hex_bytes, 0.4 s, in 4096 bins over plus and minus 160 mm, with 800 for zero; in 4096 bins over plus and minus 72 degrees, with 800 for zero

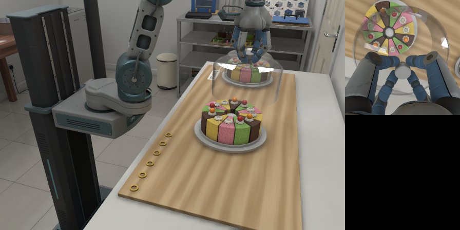R 247 303 925, 1 100 0, 68 -1 73, 25, tips 0 -21 158, 22 0 157, 0 23 157, -22 0 157. Base. Camera 574, 0 49 87, 100 0 0

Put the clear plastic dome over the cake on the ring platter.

7DA5298767FF7F9878EF3800800800800800800800800800800800800800800800
